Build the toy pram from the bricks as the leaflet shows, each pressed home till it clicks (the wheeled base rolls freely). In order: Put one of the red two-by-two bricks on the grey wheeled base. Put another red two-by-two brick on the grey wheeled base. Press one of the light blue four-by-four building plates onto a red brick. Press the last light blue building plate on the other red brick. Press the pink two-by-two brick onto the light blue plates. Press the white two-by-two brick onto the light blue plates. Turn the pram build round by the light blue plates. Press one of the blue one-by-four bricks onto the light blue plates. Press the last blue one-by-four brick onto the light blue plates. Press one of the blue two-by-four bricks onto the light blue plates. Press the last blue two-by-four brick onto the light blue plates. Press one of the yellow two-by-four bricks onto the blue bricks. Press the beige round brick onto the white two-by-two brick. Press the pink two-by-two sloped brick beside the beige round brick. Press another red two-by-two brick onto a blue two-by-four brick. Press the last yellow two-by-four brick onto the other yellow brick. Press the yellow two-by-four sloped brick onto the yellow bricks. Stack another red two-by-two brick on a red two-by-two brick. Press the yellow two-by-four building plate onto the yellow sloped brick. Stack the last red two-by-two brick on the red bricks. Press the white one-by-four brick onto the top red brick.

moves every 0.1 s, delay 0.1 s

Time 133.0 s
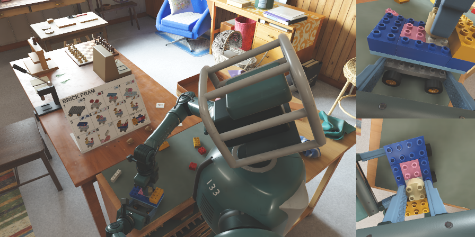C539 R469736418500600500542500591031e510670480 L465755414537544582591500459095e482697314

hold
R501502499500499500500
R502503498
R503502498
R502501499
R501502500
R500503500
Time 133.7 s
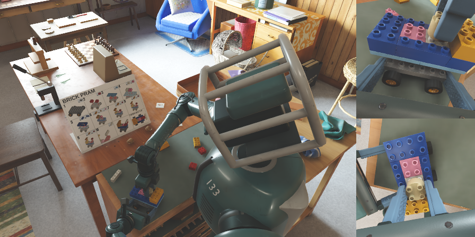C539 R470737417500600500541500591031e510670480 L465755414537544582591500459095e482697314

hold
hold
hold
R501505500
R501508501
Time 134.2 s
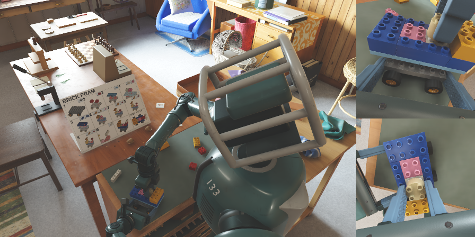C539 R470738417499600500541500591031e510670479 L465755413537544582591500459095e482697314

R502510501
R502509501
hold
hold
R501505501
R500502501
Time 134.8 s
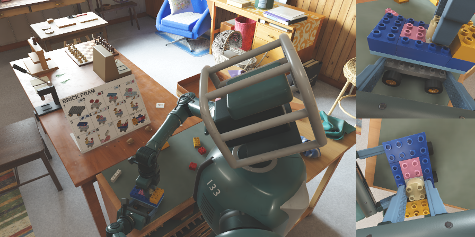C539 R470738417499600500541500591031e511671480 L465755413537544582591500459095e482697314

R500501501
hold
hold
R501501500500500499512
hold
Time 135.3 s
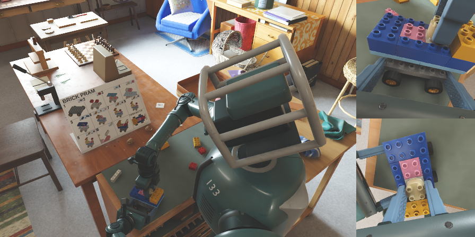C539 R470738417499600500541500591031e511671480 L465755413537544582591500459095e482697314

hold
hold
R499492501
R499479501
R499471508500506500500
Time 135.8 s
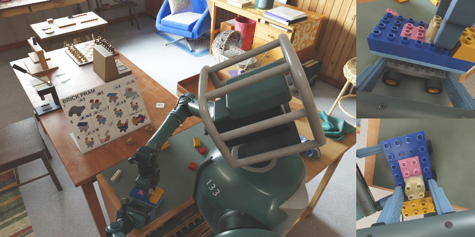C539 R470734418500600500541500591043e510669480 L465755414537544582591500459095e482697314

R498470519500518500500
R496481528500528500500
R496499532500533500500
R496511533499537500500
R496515531499537500500
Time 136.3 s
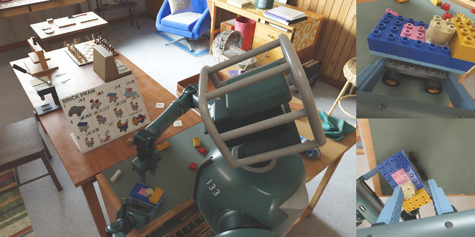C539 R469727430500600500576500565043e519662486 L465755414537544582591500459095e482697314

R497516529500537500500
R496516528500537500500
R496515528500536500500
R497515528500536500500
R497515528500537500500
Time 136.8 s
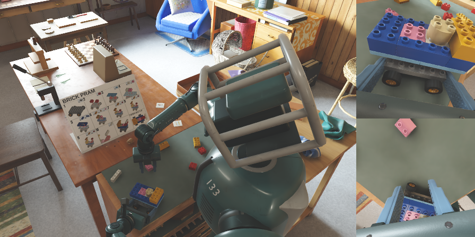C539 R467735446500600500600500501043e526661489 L465755414537544582591500459095e482697314

R496515529500537500500
R496516530500537500500
R496518531500537500500
R497519530500533500500
R497521527500527500500
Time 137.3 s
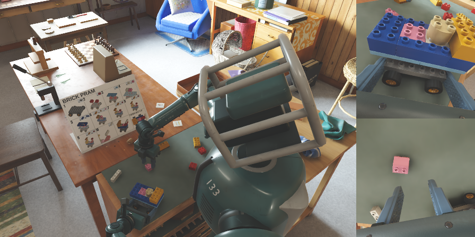C539 R465744462500600500577500436043e529661489 L465755414537544582591500459095e482697314

R498519518500518500500
R499513508e497501499
R500506502
R499502500
R500501499500500500500
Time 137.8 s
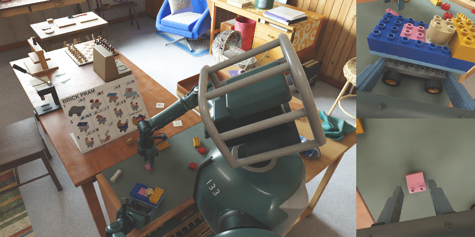C539 R464751468500600500561500421043e528663489 L465755414537544582591500459095e482696314

hold
hold
R500507501
R500513501
R500514501
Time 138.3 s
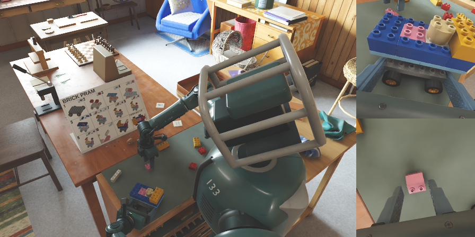C539 R465753468500600500561500421043e528664488 L465755414537544582591500459095e482696314

R500512500
R500507500
hold
hold
hold
hold
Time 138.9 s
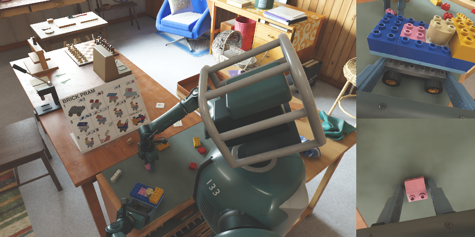C539 R464757469500600500561500421043e527665487 L465755414537544582591500459095e482696314

R500500500500500500479
hold
hold
hold
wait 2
R500493499500497500500
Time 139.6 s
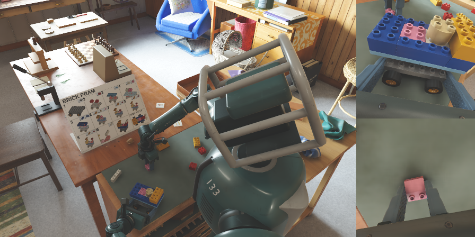C539 R465757468500600500562500421031e527665487 L465755414537544582591500459095e482696314

R499479495500492500500
R499469489500483500500
R499468480500471500500
R498471476500463500500
R498475474500461500500
